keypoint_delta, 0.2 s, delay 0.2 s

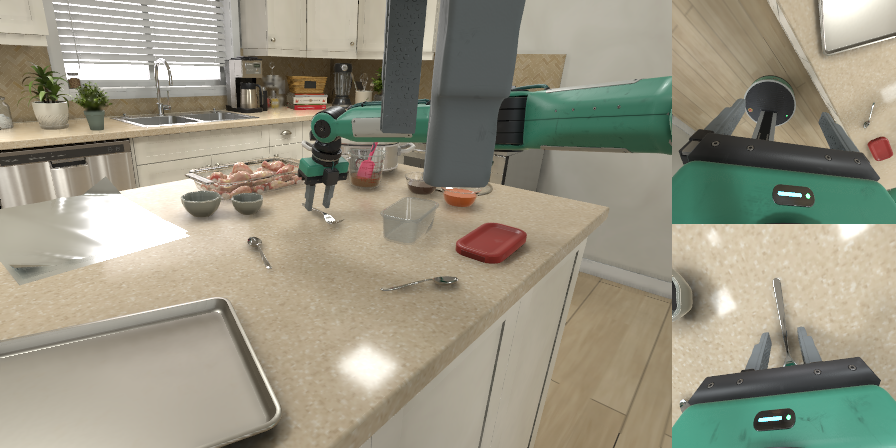R -37 324 998, -14 96 22, 85 0 53, 40. L 40 25 199, 0 100 0, -2 0 100, 110. Camera 351, 1 35 94, 100 -3 0

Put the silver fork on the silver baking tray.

R498508504499500502498500502 L499500500
